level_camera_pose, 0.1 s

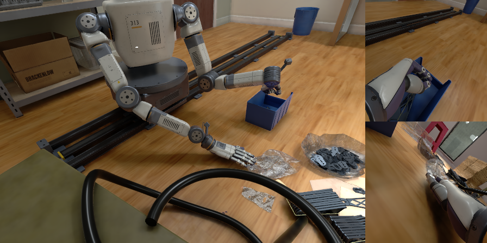R 184 715 638, 31 95 -10, 90 -33 -30, 28, tips 55 104 74, 27 144 97, 4 149 107, -18 145 97, -40 123 85. L 482 542 967, 65 75 9, 29 -14 -95, 0, tips 16 -42 123, 24 -52 126, 6 -50 125, -10 -40 60, -21 -40 54. Base. Camera 676, -3 59 81, 100 6 0
R546679410531595490590467470028t500500500i500500500m500500500r500500500l500500500 L620635492565575509529486405000t500500500i500500500m500500500r500500500l500500500 B500500500

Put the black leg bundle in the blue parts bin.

R545680410528595491591470470013m500489510 Lt500498500i499501499m500501500r500499499l500499500
